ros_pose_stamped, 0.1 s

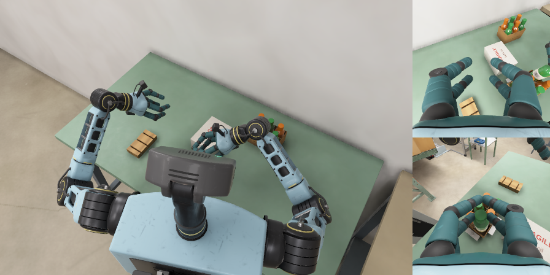R 406 70 191, -20 83 -53, 97 23 0, 0, tips 19 -4 130, 19 9 131, -19 17 131, -19 -18 131. L 545 239 231, 53 -63 -57, -77 -64 -1, 30, tips 19 23 131, 19 -23 131, -19 -24 131, -19 24 131. Base. Camera -200 -96 1141, 57 13 -81, 20 -98 -2
right_pose: {position: {x: 0.4059, y: 0.0698, z: 0.1914}, orientation: {x: -0.544, y: -0.685, z: -0.300, w: 0.382}}
right_gripper: {position: 0.0000}
right_thumb: {thumb_x: 0.0186, thumb_y: -0.0043, thumb_z: 0.1303}
right_index: {index_x: 0.0186, index_y: 0.0088, index_z: 0.1306}
right_middle: {middle_x: -0.0186, middle_y: 0.0169, middle_z: 0.1308}
right_ring: {ring_x: -0.0186, ring_y: -0.0184, ring_z: 0.1309}
left_pose: {position: {x: 0.5447, y: 0.2390, z: 0.2312}, orientation: {x: 0.803, y: -0.378, z: 0.419, w: 0.194}}
left_gripper: {position: 0.0302}
left_thumb: {thumb_x: 0.0186, thumb_y: 0.0233, thumb_z: 0.1309}
left_index: {index_x: 0.0186, index_y: -0.0231, index_z: 0.1313}
left_middle: {middle_x: -0.0186, middle_y: -0.0239, middle_z: 0.1313}
left_ring: {ring_x: -0.0186, ring_y: 0.0237, ring_z: 0.1311}
base: {forward: 0.0000, left: 0.0000, turn_left: 0.000}

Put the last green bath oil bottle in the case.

right_pose: {position: {x: 0.4078, y: 0.0699, z: 0.1893}, orientation: {x: -0.544, y: -0.685, z: -0.300, w: 0.382}}
right_thumb: {thumb_x: 0.0186, thumb_y: -0.0016, thumb_z: 0.1293}
right_index: {index_x: 0.0186, index_y: 0.0057, index_z: 0.1289}
right_middle: {middle_x: -0.0186, middle_y: 0.0120, middle_z: 0.1293}
right_ring: {ring_x: -0.0186, ring_y: -0.0142, ring_z: 0.1295}
left_pose: {position: {x: 0.5447, y: 0.2390, z: 0.2311}, orientation: {x: 0.803, y: -0.378, z: 0.418, w: 0.193}}
left_thumb: {thumb_x: 0.0186, thumb_y: 0.0230, thumb_z: 0.1311}
left_index: {index_x: 0.0186, index_y: -0.0232, index_z: 0.1312}
left_middle: {middle_x: -0.0186, middle_y: -0.0238, middle_z: 0.1312}
left_ring: {ring_x: -0.0186, ring_y: 0.0238, ring_z: 0.1310}
base: {forward: 0.0001, left: -0.0002, turn_left: 0.000}
